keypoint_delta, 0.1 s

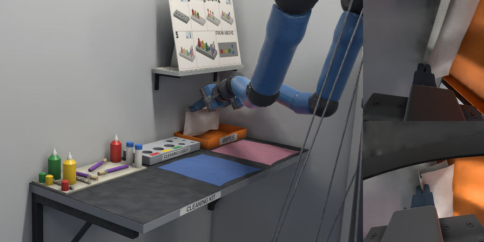R 175 391 2178, -67 54 51, 43 84 -32, 2. L 66 379 2035, -68 53 51, 43 85 -32, 2. Base. Camera 517, 1 21 98, 100 -5 0

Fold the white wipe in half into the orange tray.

R487506508500503497496495500 L486505507498497502502505499 B500500500
